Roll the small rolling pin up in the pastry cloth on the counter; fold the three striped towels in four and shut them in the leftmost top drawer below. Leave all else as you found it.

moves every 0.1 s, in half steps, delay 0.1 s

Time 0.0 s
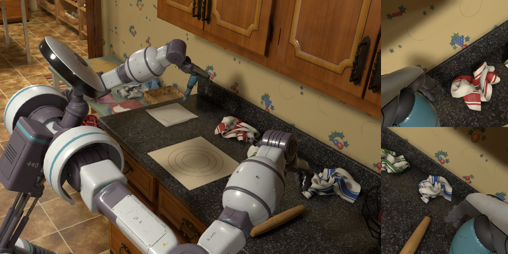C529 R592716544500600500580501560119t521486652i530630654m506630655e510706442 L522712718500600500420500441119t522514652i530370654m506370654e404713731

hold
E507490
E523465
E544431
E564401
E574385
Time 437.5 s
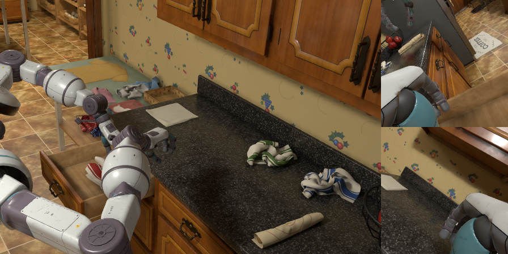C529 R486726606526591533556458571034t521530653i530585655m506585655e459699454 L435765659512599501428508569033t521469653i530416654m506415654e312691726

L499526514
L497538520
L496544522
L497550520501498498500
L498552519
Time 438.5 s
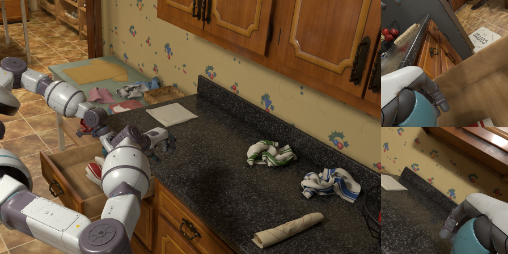C529 R486726606526591533556458571034t521530653i530585655m506585655e459699454 L434786666513599502428508568033t521469653i530416654m506415654e311701727

L499548502
L499544502
L499538502
L500522500
hold
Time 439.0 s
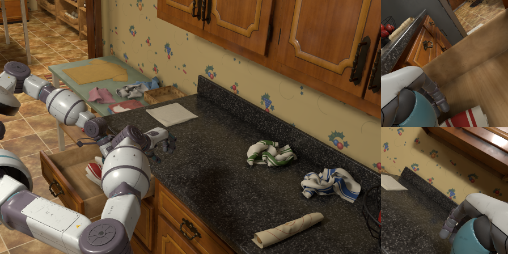C529 R486726606526591533556458571034t521530653i530585655m506585655e459700454 L434797667513599502428508568033t521469653i530416654m506415654e313706728

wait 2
Lt500499500i500501500m500501500
Lt500495500i500504500m500504500
Li500504500
Lt500496500i500504500m500504500
Lt500496500i500504500m500504500
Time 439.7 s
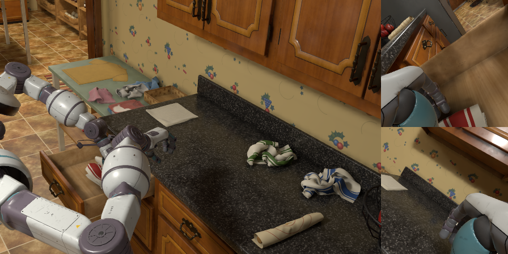C529 R486726606526591533556458571034t521530653i530585655m506585655e459700454 L434799667513599502428508568027t522465653i530419654m506418654e314706728

Lt500496500i500504500m500504500
Lt500496500i500505500m500504500
Lt500496500i500505500m500504500
Lt500496500i500505500m500504500
Lt500496500i500505500m500504500
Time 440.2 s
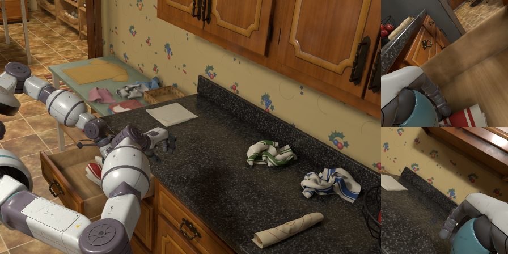C529 R486726606526591533556458571034t521530653i530585655m506585655e459700454 L434799667513599502428508568015t522460653i530425655m506424654e314706728

Lt500496500i500505500m500504500
Lt499496500i500505500m500504500
Lt499496500i500505500m500505500
Lt500496500i500506500m500505500
Lt500495500i500506500m500505500
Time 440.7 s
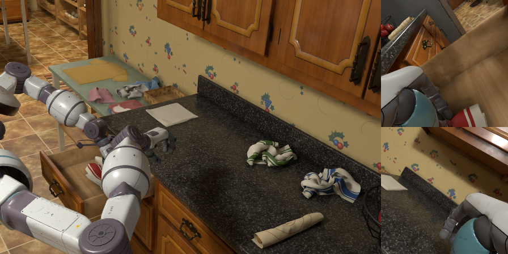C529 R486726606526591533556458571034t521530653i530585655m506585655e459700454 L434799667513599502428508568003t521454653i530432655m506430654e314706728

Lt500495500i500506499m500505500
Lt500494500m500505500
Lt500493499m500505500
Lt502486495i499510496m500503498
Lt504474490i499518493m501507496
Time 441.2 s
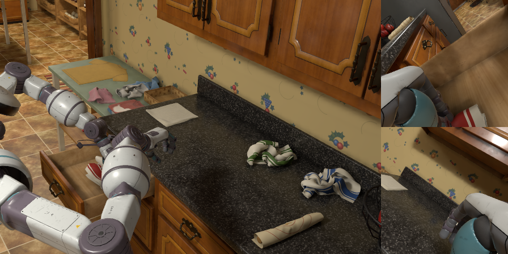C529 R486726606526591533556458571034t521530653i530585655m506585655e459700454 L434799667513599502428508568000t520450654i530437655m506438655e314706728

Lt505465484i498524489m501510494
hold
Lt505469485
hold
hold
L502502497
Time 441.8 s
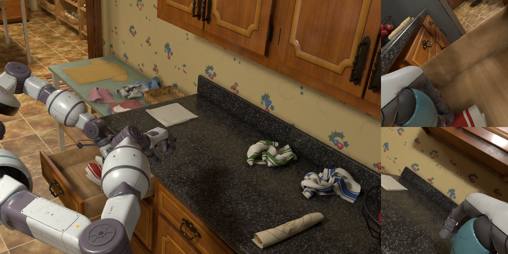C529 R486726606526591533556458571034t521530653i530585655m506585655e459700454 L434799667513599502428508568000t519445653i531438655m506440653e314706728

L505504494
L507506490
L508506489
L510506487
L511506488
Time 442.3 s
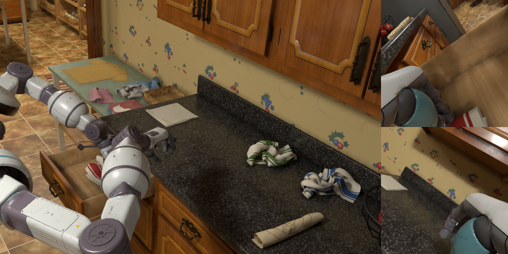C529 R486726606526591533556458571034t521530653i530585655m506585655e459700454 L435800665513599502428508568000t520445653i531438655m506440653e316706727

L512506487
L512506487
L510506487
L508506489
L507504490
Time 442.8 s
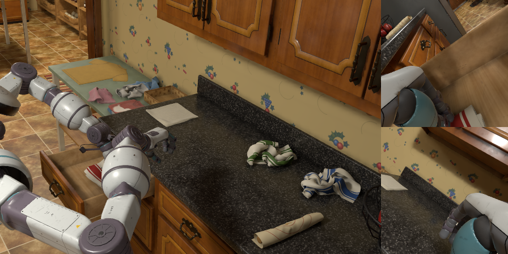C529 R486726606526591533556458571034t521530653i530585655m506585655e459700454 L438802661513599502428508568000t519445653i531438655m506440653e321706726

L509504492
hold
hold
hold
L500498500
L500494500t506470486m501508496
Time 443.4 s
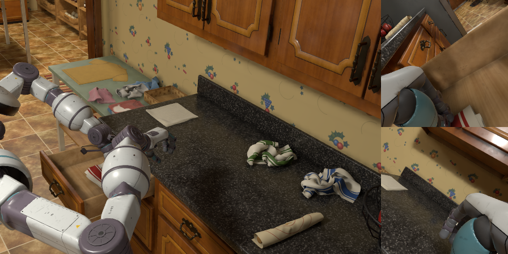C529 R486726606526591533556458571034t521530653i530585655m506585655e459700454 L439802660513599502428508568000t519445653i531438655m506440653e323706726

Lt505481491i498514494m501502498
Lt503501498i499496500m500492500
Lt502516501i499491499m500488501
Lt501517502i499486501m500490501
Lt501514501i500486501m500488501
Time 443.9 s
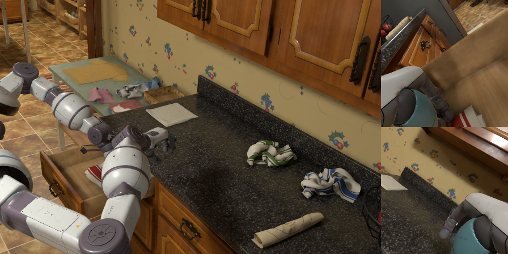C529 R486726606526591533556458571034t521530653i530585655m506585655e459700454 L439802660513599502428508568001t521453652i531433654m506431654e323705726

Lt500506500i499492500
hold
Lt500502500
hold
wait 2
L499480502t500501501
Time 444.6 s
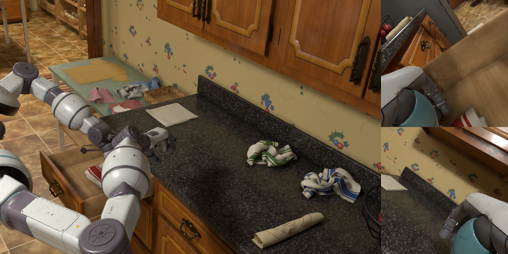C529 R486726606526591533556458571034t521530653i530585655m506585655e459700454 L439802660513599502428508568021t521463653i530422654m506421654e323705726

L499460502
L498446503498500499500t500499500e478484503
L496444502498498499500t501500500i500499500m500499500e475486504
L494438505496490499500
L490432507494482498500t500502500i500498500m500499500
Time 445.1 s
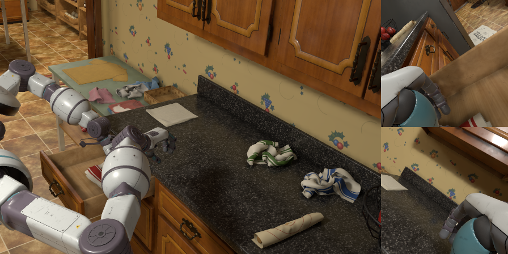C529 R486726606526591533556458571034t521530653i530585655m506585655e459700454 L439793660514599502428509568021t521463653i530422654m506421654e319702726

L482430507492478497500i500498500m500499500
L480426507491478496500m500499500
L476422509491478496500t500502500i500498500m500498500
L473422512491476496500t500501500e436476499
L474422515491474496500t500502500i500498500m500497500e433486500
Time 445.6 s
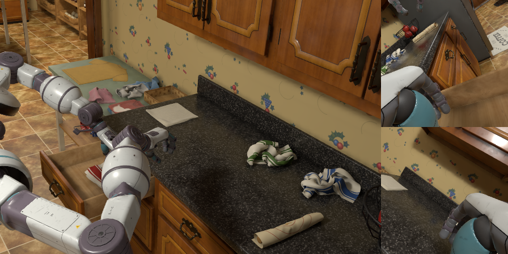C529 R486726606526591533556458571034t521530653i530585655m506585655e459700454 L435775662516599498418515555025t521465653i530420654m506420654e307693727

L476424519489474494500m500499500e431488499
L478424526488474493500t500502500i500498500m500498500e434488495
L477430530485472494500e432494494
L477430535483472492500t500502500i500498500m500498500e428500493
L474432535483472492500e428510493
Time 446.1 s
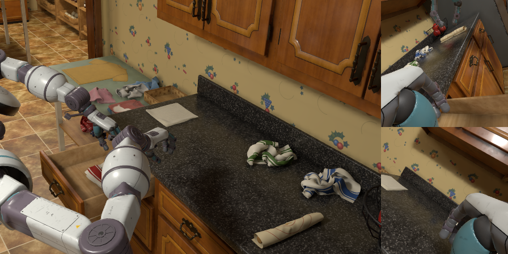C529 R486726606526591533556458571034t521530653i530585655m506585655e459700454 L429755667522597493408523533030t521467653i530417654m506417654e289690726

L471436538483474492500e430510490
L470440540485474494500t500501500i500499500m500499500e433514490
L472444541485476494500e434510488
L472448541488476493500t500501500i500499500m500499500e440512487
L473454542489478494500e447514488
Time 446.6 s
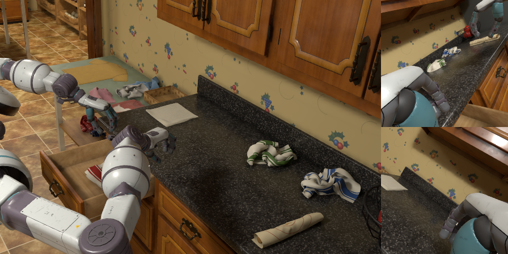C529 R486726606526591533556458571034t521530653i530585655m506585655e459700454 L422738676531594485406532506034t521469653i530415654m506415654e271692723

L475458541489480494500t500501500m500499500
L477462538489482494500
L479468532491484496500
L488480519
hold
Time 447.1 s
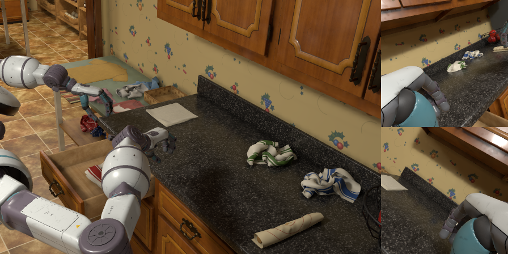C529 R486726606526591533556458571034t521530653i530585655m506585655e459700454 L416727686539590482408537485036t521470653i530414654m506414654e259696720

hold
hold
hold
hold
B501499500
B503496500
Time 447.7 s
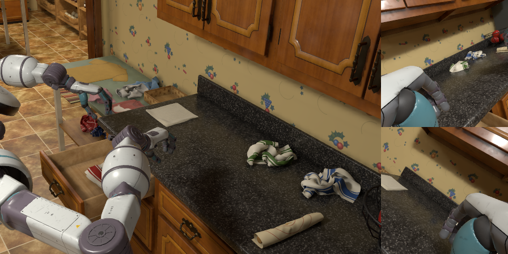C529 R486726606526591533556458571034t521530653i530585655m506585655e459700454 L415725688540590482409537482036t521470653i530414654m506414654e258696720

B506491500
B510485500
B514480500
B517476500
B520472499
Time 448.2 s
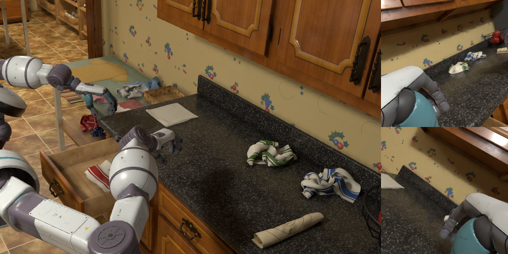C529 R494726604527591533556457571034t521530653i530585655m506585655e465699452 L423725685540590482409537482036t521470653i530414654m506414654e264696718

B522469499
L500500500 B524466500
B525464500
B527462500
B528461499
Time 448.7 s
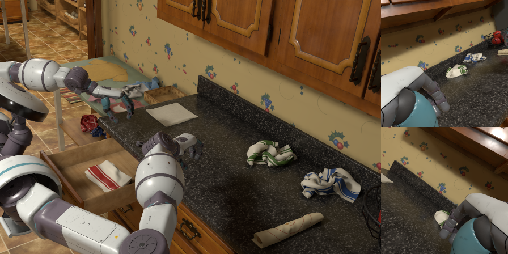C529 R512726598526591533556458571034t521530653i530585655m506585655e484699445 L440725679540590482409537482036t521470653i530414654m506414654e283696712

B528460500
B527461500
B526462500
B525464499
B524466499
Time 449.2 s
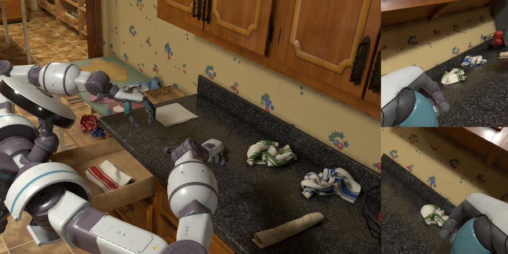C529 R537726589526591533557458571034t521530653i530585655m506585655e507699437 L466725671540590482409537483036t521470653i530414654m506414654e307696704

B522470500
B519473500
B516477500
B513481500
B509487500
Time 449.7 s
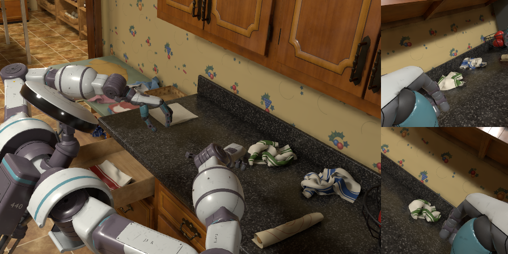C529 R554726583526591533557458571034t521530653i530585655m506585655e525700431 L483725665540590482409537483036t521470653i530414654m506414654e325696698

B506492500
hold
hold
hold
hold
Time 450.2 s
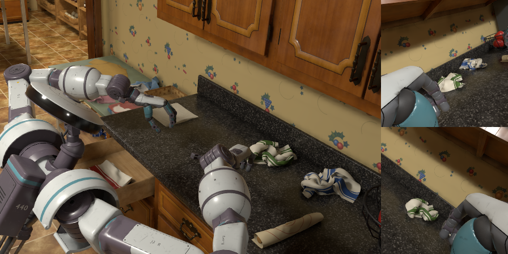C529 R557726582526591533557458571034t521530653i530585655m506585655e529700430 L486725664540590482409537483036t521470653i530414654m506414654e329696697

hold
hold
hold
hold
R502500507498494496500
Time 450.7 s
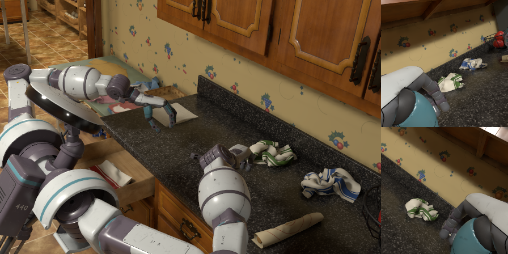C529 R557726582526591533557458571034t521530653i530585655m506585655e529699430 L486725664540590482409537483036t521470653i530414654m506414654e329696697

R508500513498486493500m500501500
R511500518496482492500
R511500518494482491500
R512502521494480491500
R512502524494478491500t500499500i500501500
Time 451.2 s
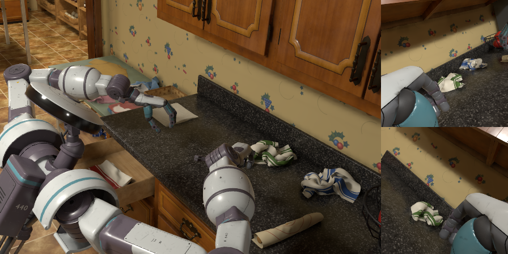C529 R560726586528590533544457579035t521530653i530585655m505586655e530699431 L486725664540590482409537483036t521470653i530414654m506414654e329696697

R513502527494476491500
R514502528494476488500
R515504531494476488500
R512506534494474488500i500501500m500501500
R513506537494472488500
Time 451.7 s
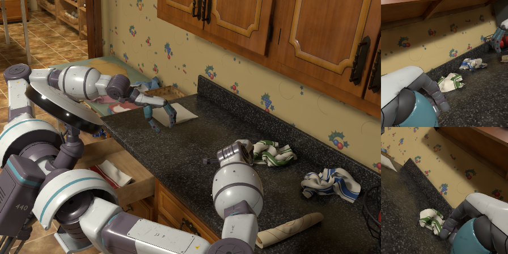C529 R563726592530589534524458588036t521530653i530586655m505586655e533696436 L486725664540590482409537483036t521470653i530414654m506414654e329696697

R513506540492472487500e519492531
R515506541492472487500
R513508542492470487500
R514506545494470485500
R514510545492470484500t500499500i500501500m500501500
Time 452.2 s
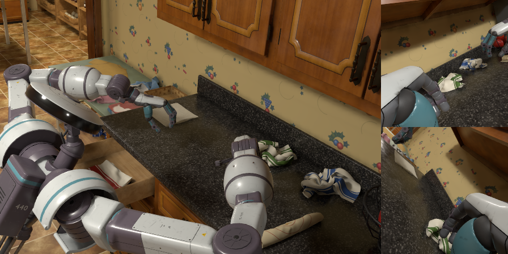C529 R567728604531588536493464593037t521530653i530587655m505587655e538693446 L486725664540590482409537483036t521470653i530414654m506414654e329696697

R514510548491470486500
R514512548492470487500
R515512551492470487500
R514512548494470485500
R513510550494470485500
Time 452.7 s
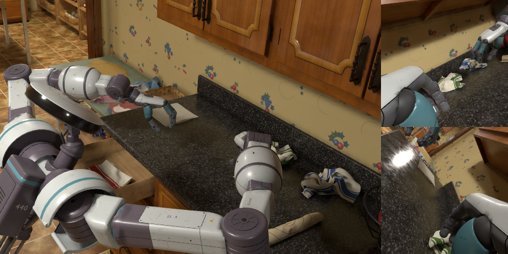C529 R570731616532587539465473590039t521529653i530588655m505588655e544692460 L486725664540590482409537483036t521470653i530414654m506414654e329696697

R512512548492472487500
R512514548492472487500
R512516548492474487500e518520566
R512522548492474487500
R510526550494476488500
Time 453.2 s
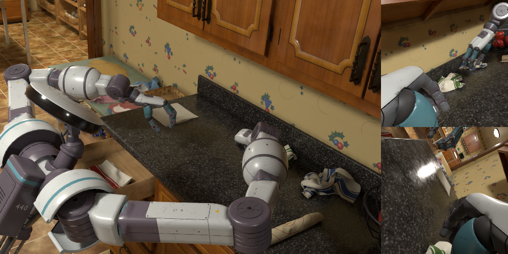C529 R573734629532585541441484579039t521529653i530588655m505588655e549696477 L486725664540590482409537483036t521470653i530414654m506414654e329696697

R510530550494478488500
R509532549494478488500
R507534545494480488500
R508532543496480489500
R506530542496482492500
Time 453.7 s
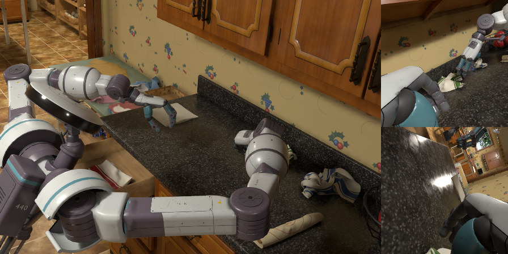C529 R576742641532584543425495566039t521529653i530588655m505588655e552700494 L486725664540590482409537483036t521470653i530414654m506414654e329696697

R505526536495484494500
R503516522496492495500
hold
hold
hold
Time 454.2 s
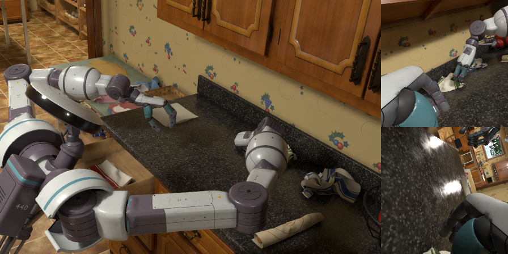C529 R577747648531584544419500558039t521529653i530588655m505588655e552703504 L486725664540590482409537483036t521470653i530414654m506414654e329696697

hold
hold
hold
R499502502
hold
hold
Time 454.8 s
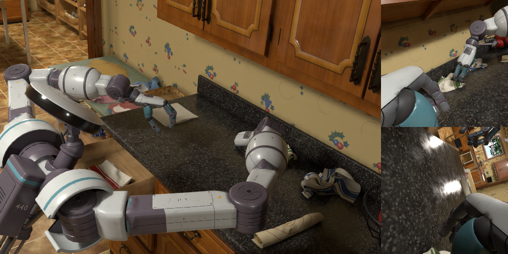C529 R577747647532584544419500559039t521529653i530588655m505588655e552703504 L486725664540590482409537483036t521470653i530414654m506414654e329696697

hold
R505506504
R507514508
R509524512
R509526514
R512526514
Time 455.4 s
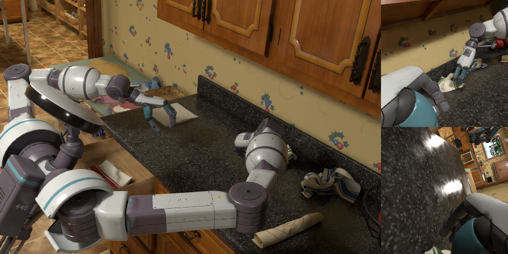C529 R577750649531584544419500559039t521529653i530588655m505588655e552704506 L486725664540590482409537483036t521470653i530414654m506414654e329696697

R509526514
R509524512
R507520510
R505510506
hold
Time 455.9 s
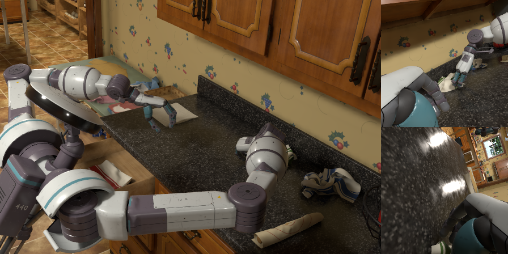C529 R580756652532584544419500559039t521529653i530588655m505588655e552707510 L486725664540590482409537483036t521470653i530414654m506414654e329696697

hold
hold
hold
hold
Rt500503501i500496500m500496500
Rt500504501i500494500m500494500
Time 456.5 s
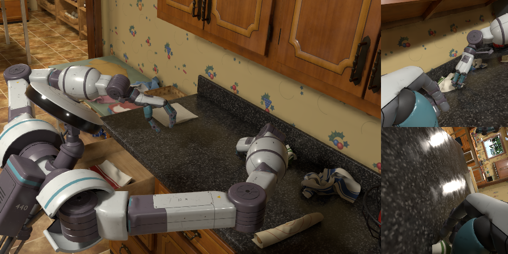C529 R580756653532584544419500559039t521529653i530588655m505588655e552707510 L486725664540590482409537483036t521470653i530414654m506414654e329696697

Rt500505500
Rt500506500i500494500m500494500
Rt500506500i500494500m500494500
Rt500505500i500494500m500494500
Rt500505500i500494500m500494500
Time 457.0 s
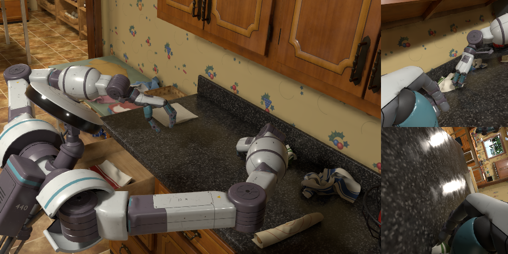C529 R580756653532584544419500559021t521537654i530578655m505578655e552707510 L486725664540590482409537483036t521470653i530414654m506414654e329696697

Rt500506500i500494500m500494500
Rt500506500i500494500m500494500
Rt500506500i500494500m500494500
Rt500506499i500493499m500494499
Rt500506499i500493499m500494499
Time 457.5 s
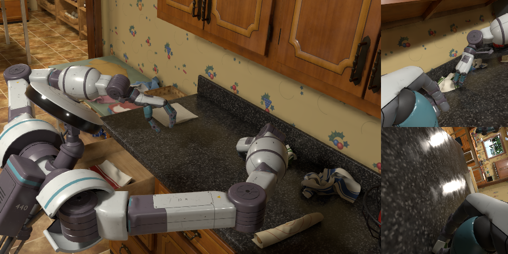C529 R580756653532584544419500559006t522544654i530570655m505570655e552707510 L486725664540590482409537483036t521470653i530414654m506414654e329696697

Rt500506500i500494500m500494500
Ri500495500m500495500
Rt500506500i500494499m500495500
Rt500505498m501498499
Rt501518494i499487495m501494497
Rt503530489i498480492m501490495
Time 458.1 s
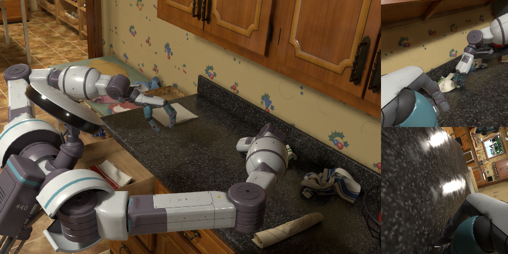C529 R580756653532584544419500559000t521547655i531564655m506563655e552707510 L486725664540590482409537483036t521470653i530414654m506414654e329696697

Rt504538483i497475488m501487493
hold
Ri497476489
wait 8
R500500497
hold
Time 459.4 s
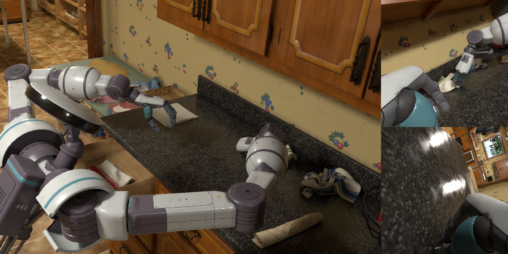C529 R580756653532584544419500559000t521550654i530562655m504562655e552707510 L486725664540590482409537483036t521470653i530414654m506414654e329696697

hold
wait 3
R498486499
R497472498
R495458496
R492454497
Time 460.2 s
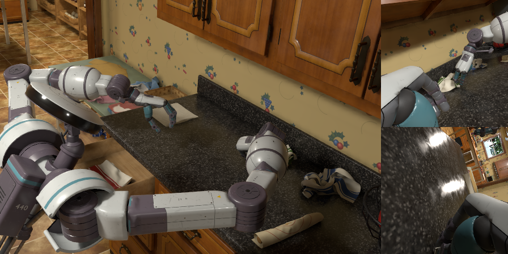C529 R580754652532584544419500559000t521550654i530562655m504562655e552706510 L486725664540590482409537483036t521470653i530414654m506414654e329696697

R492452497498502503500
R491450496498504506500
R488446493498506509500
R486446492497508510500
R484446491496510512500
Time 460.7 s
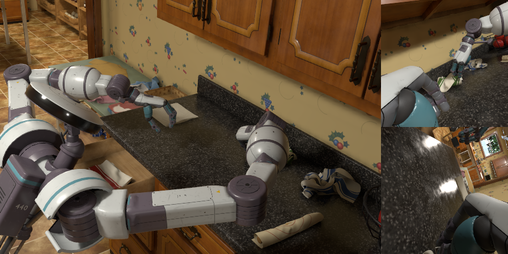C529 R578743651530585543420498560000t521550654i530562655m504562655e552699508 L486725664540590482409537483036t521470653i530414654m506414654e329696697

R483450493496510512500e496476495
R483452493497508510500e496478492
R483456493497506508500e496478495
R484462491497506508500e498484493
R485468494497506508500e496484492
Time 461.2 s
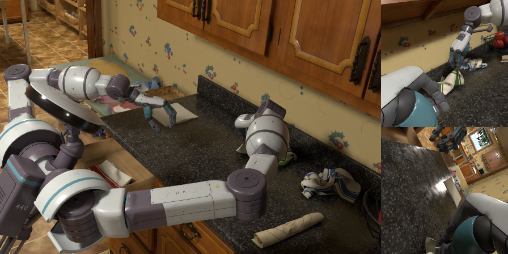C529 R573729648525589538426493567000t521550654i530562655m504562655e551693507 L486725664540590482409537483036t521470653i530414654m506414654e329696697

R491480496e498490493
hold
hold
hold
hold
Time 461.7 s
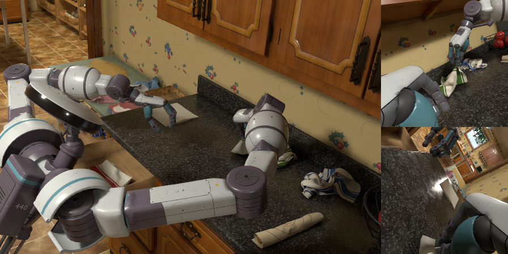C529 R571724647524590536428491569000t521550654i530562655m504562655e551691506 L486725664540590482409537483036t521470653i530414654m506414654e329696697

hold
R499498502
hold
hold
hold
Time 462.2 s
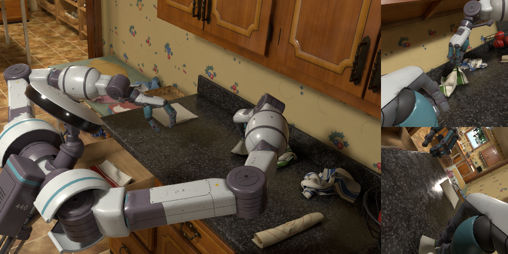C529 R571724648523590536428491569000t521550654i530562655m504562655e551691506 L486725664540590482409537483036t521470653i530414654m506414654e329696697

hold
hold
hold
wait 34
R492482497502502501500
R484464491500502503500
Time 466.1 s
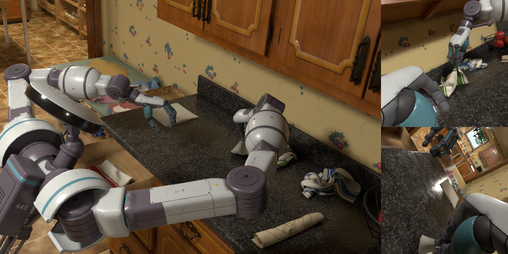C529 R571724648523590536428491569000t521550654i530562655m504562655e551691506 L486725664540590482409537483036t521470653i530414654m506414654e329696697

R478450489501502506500
R477450488501502506500
R477446488501502506500
R475442487499502504500
R471438486500504507500
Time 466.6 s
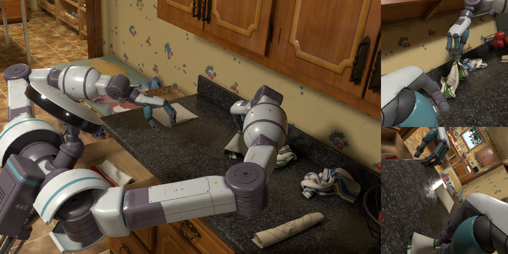C529 R566713645521591536430488570000t521550654i530562655m504562655e550685503 L486725664540590482409537483036t521470653i530414654m506414654e329696697

R469434485
R469432485501504506500
R469428485500504507500
R467426483500504507500
R466426485500502507500
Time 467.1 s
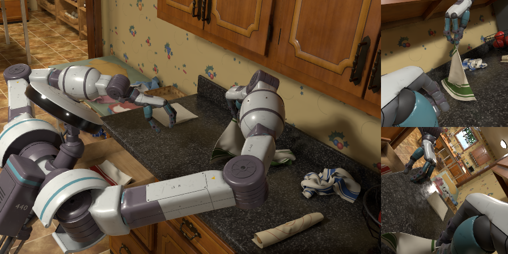C529 R558696641518592535433485573000t521550654i530562655m504562655e547677500 L486725664540590482409537483036t521470653i530414654m506414654e329696697

R465424484501502508500
R465422484501504508500e489472492
R466422482501504506500e488470493
R467422483499504504500e486468495
R466422485501502506500
